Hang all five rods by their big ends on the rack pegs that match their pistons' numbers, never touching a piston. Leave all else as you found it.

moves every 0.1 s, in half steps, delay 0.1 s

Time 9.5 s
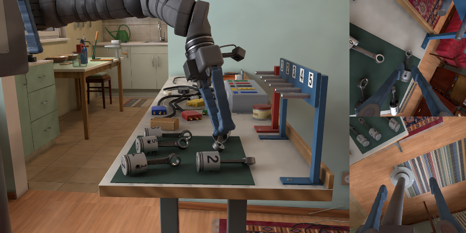C513 R420511428500600500467500406124e365460367 L526553425523588458522453414021e475481527

hold
hold
hold
L504514493
L508528486
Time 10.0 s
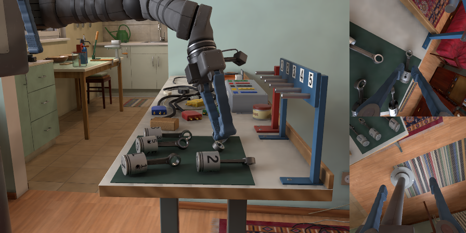C513 R420511428500600500467500406124e365460367 L526554425522588458522453414021e475482525

L512548477
L515558472
L514556473
L511544479
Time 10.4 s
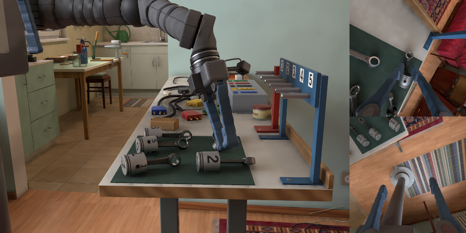C513 R420511428500600500467500406124e365460367 L528561421522588458522454414021e472489518

L506526487e490514475
hold
hold
hold
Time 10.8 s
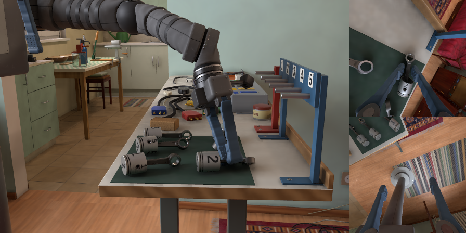C513 R420511428500600500467500406124e365460367 L529566419522588458522453414021e471491515

hold
L500500500500500500479
hold
hold
hold
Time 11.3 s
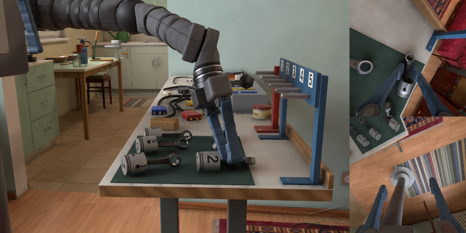C513 R420511428500600500467500406124e365460367 L529566419522588458522453414011e471491515

hold
hold
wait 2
L500488500
L502474501
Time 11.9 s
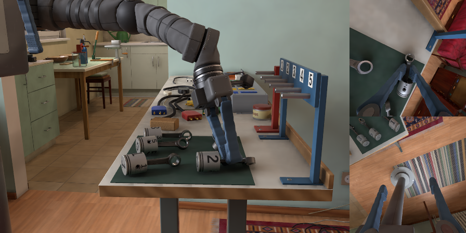C513 R420511428500600500467500406124e365460367 L529566419522588458522453414010e471491515

L505450503500506493500
L506436509499512483500
L513430517499522468500
L518432528500526458500
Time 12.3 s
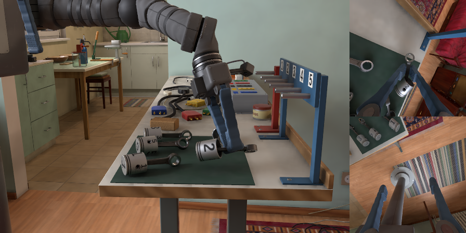C513 R420511428500600500467500406124e365460367 L530557420528586456513452413010e473485521

L520440536500528451500e520444578
L521450542501526449500
L519460545502522447500
L518468547504516448500
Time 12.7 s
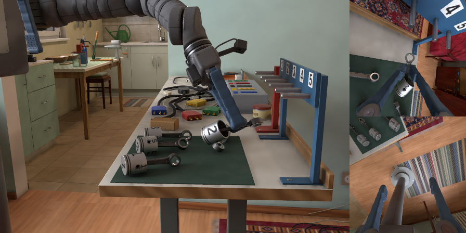C513 R420511428500600500467500406124e365460367 L534548426545575451486452413010e476476533

L515474545504508448500
L515476545506502449500
L514478546507496448500
L514480546508492446500
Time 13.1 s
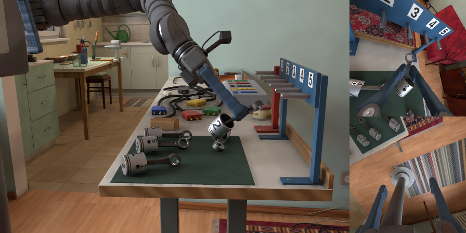C513 R420511428500600500467500406124e365460367 L537544434564560452470462412010e477475542

L513480548509488444500
L511482547509482444500
L509482546511478445500
L510484544511474445500
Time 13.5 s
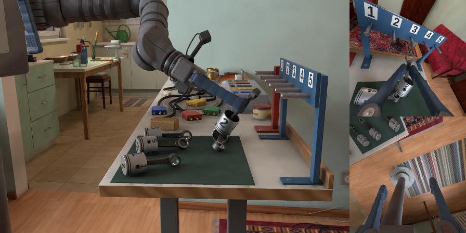C513 R420511428500600500467500406124e365460367 L539541443583539462469477408010e478481544

L510486541511472448500
L513486539513470449500
L517488534514470452500
L519490531514470455500
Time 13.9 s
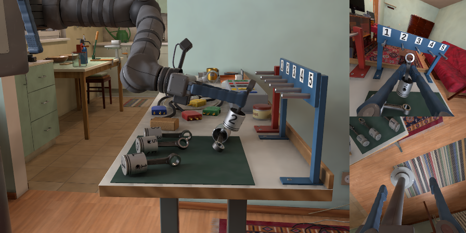C513 R420511428500600500467500406124e365460367 L541539449596515478479491403010e477490538

L521492523511474460500
L523494517508478468500
L522496509506486480500
L518498504
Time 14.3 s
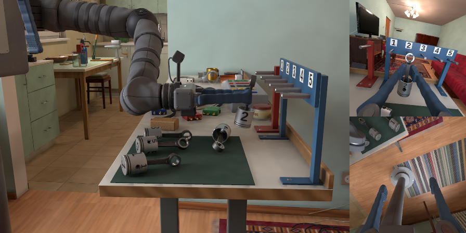C513 R420511428500600500467500406124e365460367 L545538452600496491491499400010e475499530

hold
L506500501
hold
hold
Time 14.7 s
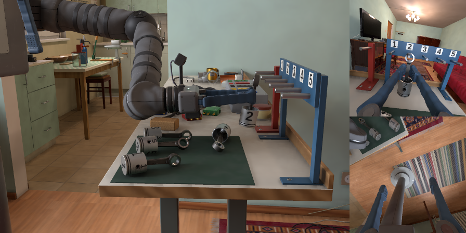C513 R420511428500600500467500406124e365460367 L546538453600495492492500400010e475499530

hold
L506500501e500494493
L513502501
L523502500
L533502500
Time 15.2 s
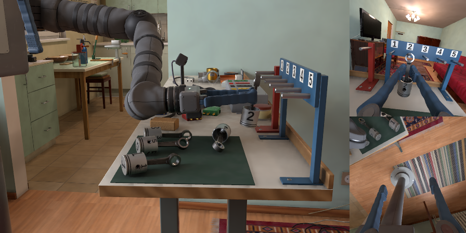C513 R420511428500600500467500406124e365460367 L548538453600495492492500400010e475498529

L542500498
L544500497500500500500
L540500497
L532502499
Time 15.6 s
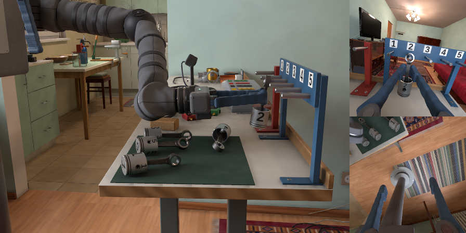C513 R420511428500600500467500406124e365460367 L555538452600495493493500400010e474498526

L522504499
hold
hold
hold
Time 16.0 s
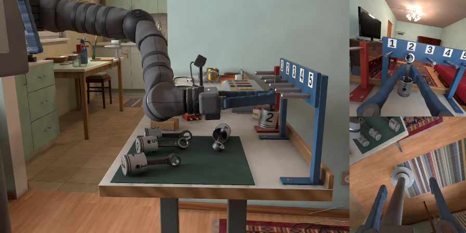C513 R420511428500600500467500406124e365460367 L558539452600495493493500400010e474498526

L500500500
hold
hold
L500500500500500500511
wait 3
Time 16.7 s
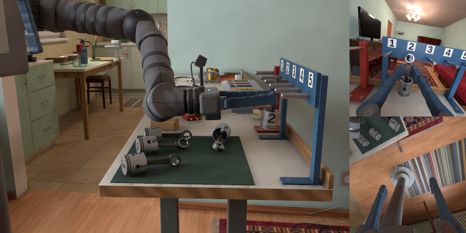C513 R420511428500600500467500406124e365460367 L558539452600495493493500400021e474498526

hold
hold
hold
L486500500
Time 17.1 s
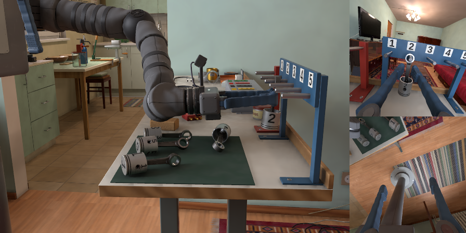C513 R420511428500600500467500406124e365460367 L558539452600495493493500400021e474498526

L471500501502500501500
L444502503508498505500e504492512
L425502503519494512500
L414500503533490523500
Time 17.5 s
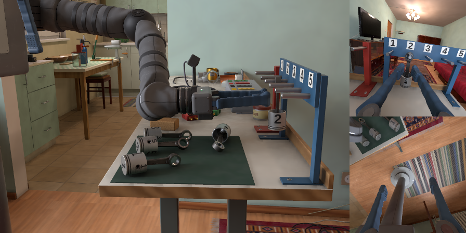C513 R420511428500600500467500406124e365460367 L551539453600498493493504400021e475497528

L410498500546488531500
L411498499557490540500
L415496496563492546500e501452484
L422496496565498550500e497444482
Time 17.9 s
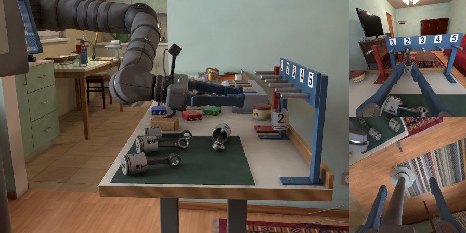C513 R420511428500600500467500406124e365460367 L536539453598519501495532405021e475492528

L428496495564504552500
L434498496563512554500
L441498496562520555500
L452500498560528554500
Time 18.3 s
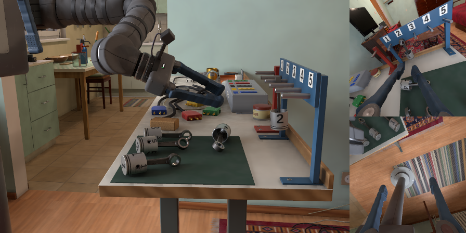C513 R420511428500600500467500406124e365460367 L525538452589545508476560424021e475483526

L461502499556536554500
L469508500552544553500
L476512501550550552500
L483520501546556550500
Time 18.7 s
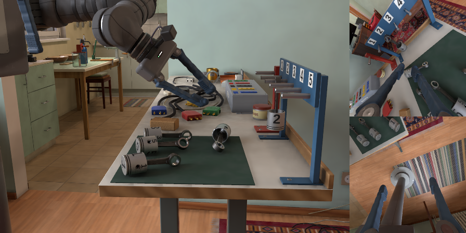C513 R420511428500600500467500406124e365460367 L519539452574567507442568455021e475478529

L492526502543560548500
L498536503538566545500
L507544504535568543500
L511550505529562537500
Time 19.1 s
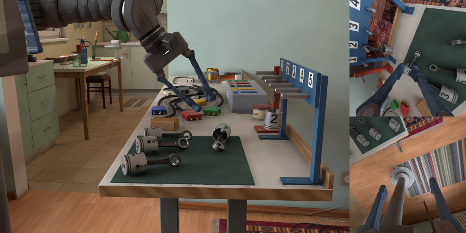C513 R420511428500600500467500406124e365460367 L518545453555584502417555496021e477481534

L517552503521554530500
L516544501512536519500
L513534501
hold
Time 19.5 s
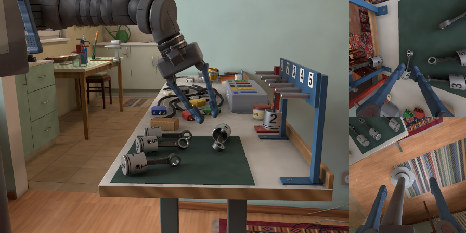C513 R420511428500600500467500406124e365460367 L520552453543590499412542521021e477486536

L504508500
hold
hold
hold
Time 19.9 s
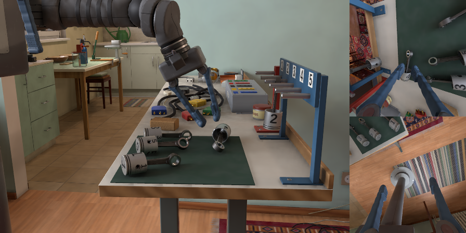C513 R420511428500600500467500406124e365460367 L521553453543590498412542522021e477487536

hold
hold
hold
hold
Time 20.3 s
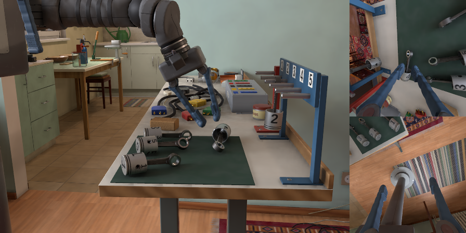C513 R420511428500600500467500406124e365460367 L521553453543590498412542522021e477487536

hold
hold
hold
hold
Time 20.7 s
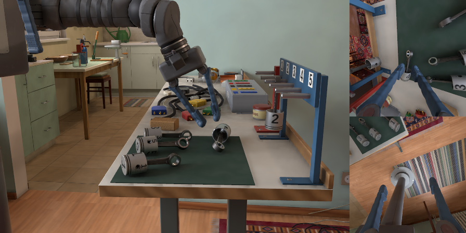C513 R420511428500600500467500406124e365460367 L521553453543590498412542522021e477487536

hold
hold
hold
hold
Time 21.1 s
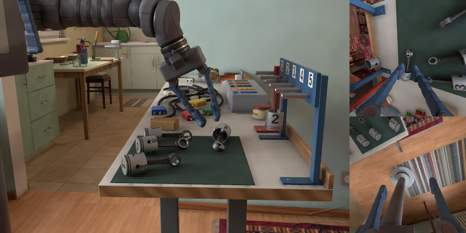C513 R420511428500600500467500406124e365460367 L521553453543590498412542522021e477487536

hold
hold
hold
hold
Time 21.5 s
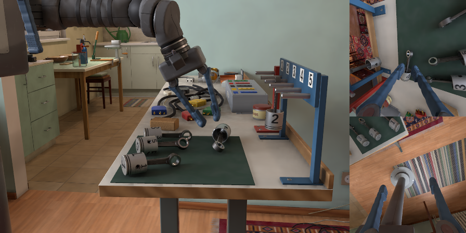C513 R420511428500600500467500406124e365460367 L521553453543590498412542522021e477487536

hold
hold
hold
hold
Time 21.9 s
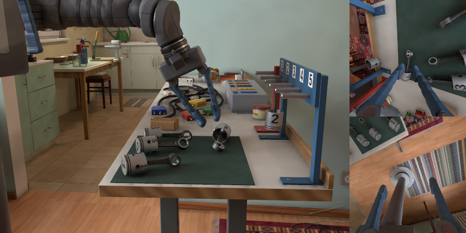C513 R420511428500600500467500406124e365460367 L521553453543590498412542522021e477487536

hold
hold
hold
hold
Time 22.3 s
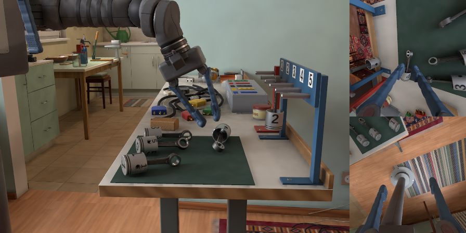C513 R420511428500600500467500406124e365460367 L521553453543590498412542522021e477487536

hold
hold
hold
hold
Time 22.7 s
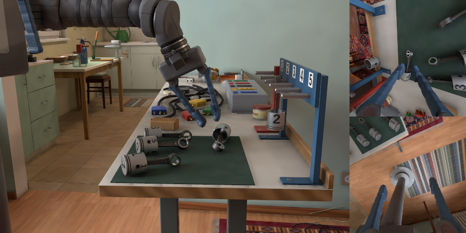C513 R420511428500600500467500406124e365460367 L521553453543590498412542522021e477487536

hold
hold
L506512499504498493500
L510526499507496488500
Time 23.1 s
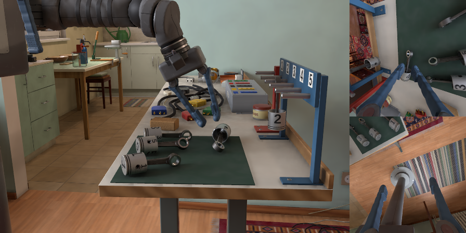C513 R420511428500600500467500406124e365460367 L521553453544590499412543522021e477487536

L517544496513494480500
L523554498514492478500
L529554499510494480500
L535544501
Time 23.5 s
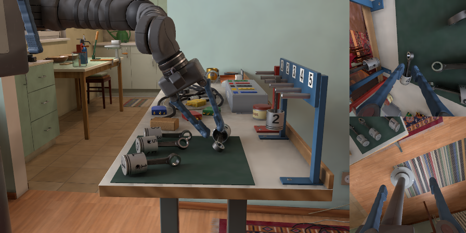C513 R420511428500600500467500406124e365460367 L525562452553584507417551522021e476492529

L539528498
L541516495
L543506492501500498500
L541502490
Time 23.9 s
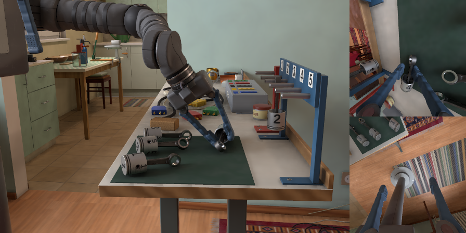C513 R420511428500600500467500406124e365460367 L531565452555583508418552522021e474495526

L538500493
L529500495
L517500496
L508500498
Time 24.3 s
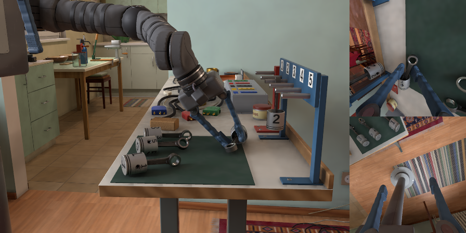C513 R420511428500600500467500406124e365460367 L537565451555583508418553522021e473496523

hold
hold
hold
hold
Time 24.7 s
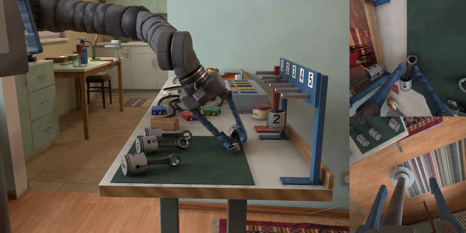C513 R420511428500600500467500406124e365460367 L537565451555583508418553522021e473496523

L500500500500500500479
hold
hold
hold
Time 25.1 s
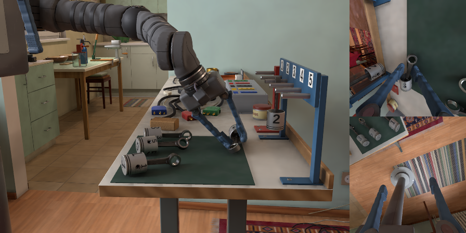C513 R420511428500600500467500406124e365460367 L537565451555583508418553522021e473496523

hold
hold
hold
hold
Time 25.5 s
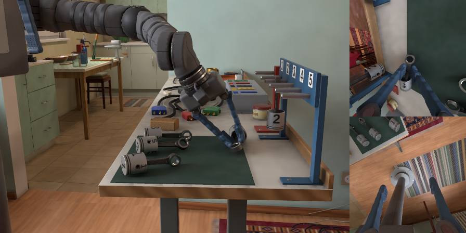C513 R420511428500600500467500406124e365460367 L537565451555583508418553522010e473496523

hold
L500486500
L501470498498500499500
L500446496489492495500
L499432490480482490500e508462517
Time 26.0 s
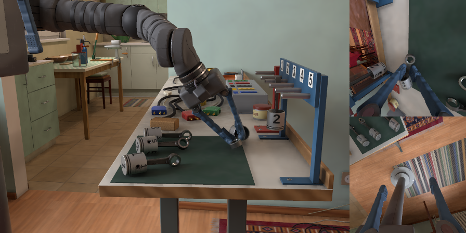C513 R420511428500600500467500406124e365460367 L537561450556583507418554520010e474494524

L497426482466470483500
L496430472454462476500
L496442462444456472500
L495452455439454469500
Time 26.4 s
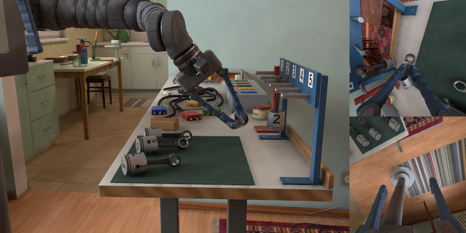C513 R420511428500600500467500406124e365460367 L537550446565576500424564490010e475489527

L494460449437454468500
L492468448435456469500
L493472446433458468500
L497476448433460468500
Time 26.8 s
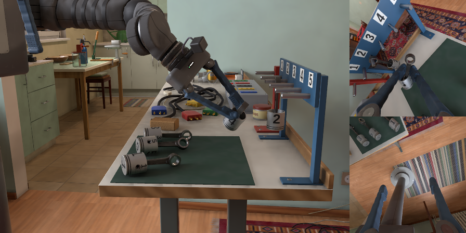C513 R420511428500600500467500406124e365460367 L536544438578562493444564448010e474491525

L498480450434464466500
L502482452432466465500
L507484455431468464500
L512486458430472465500
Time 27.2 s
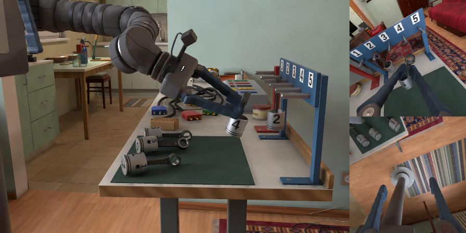C513 R420511428500600500467500406124e365460367 L536541430590542490469545416010e472498518

L521488463430474465500
L528488470432476465500
L537490478440480467500
L541492483453486473500
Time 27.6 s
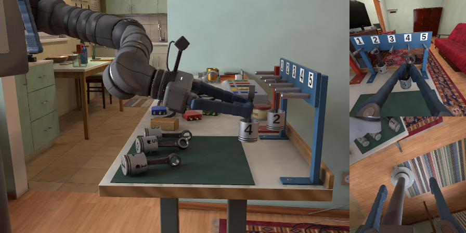C513 R420511428500600500467500406124e365460367 L540539424598521492489513402010e466507511

L537496490468492483500
L526498495
L515500498
hold
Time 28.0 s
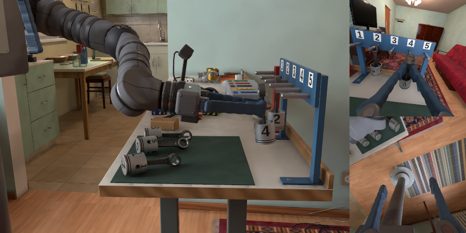C513 R420511428500600500467500406124e365460367 L545539423599512493493500400010e463509506

hold
L502498501
hold
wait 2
L502502501500500504500e503488499
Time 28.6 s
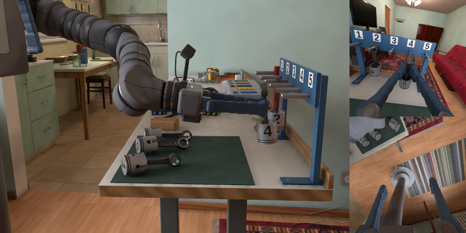C513 R420511428500600500467500406124e365460367 L546538423599512493493500400010e464509506

L504502500501500510500
L512504500502500520500
L519506500502500527500
L529502499501500524500
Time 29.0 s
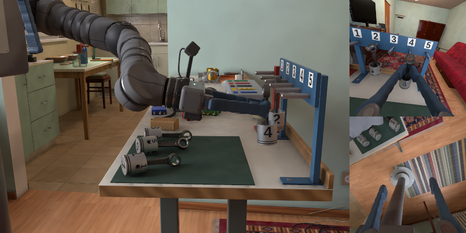C513 R420511428500600500467500406124e365460367 L547539423597521493493500400010e464506506

L536502499
L540500497
L542500498
L534500498
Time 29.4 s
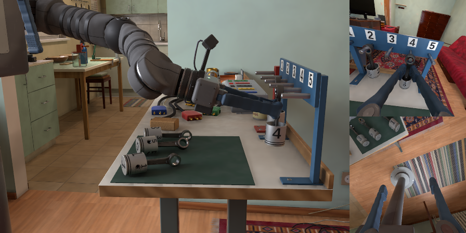C513 R420511428500600500467500406124e365460367 L554540423596528493493500400010e463504504

L525502497
L517502499
L510504499
hold
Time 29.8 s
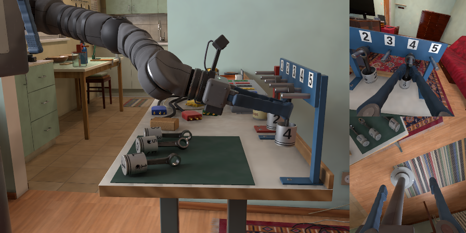C513 R420511428500600500467500406124e365460367 L558540422596527493493500400010e462504501

hold
hold
L500504500501500503511
hold
hold
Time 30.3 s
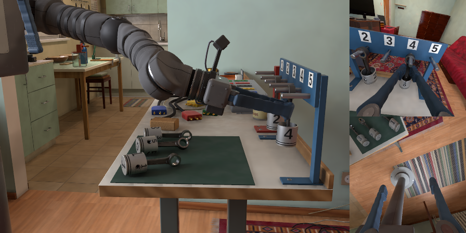C513 R420511428500600500467500406124e365460367 L558540422596528493493500400011e462504501

L500502500500500500500
hold
hold
hold
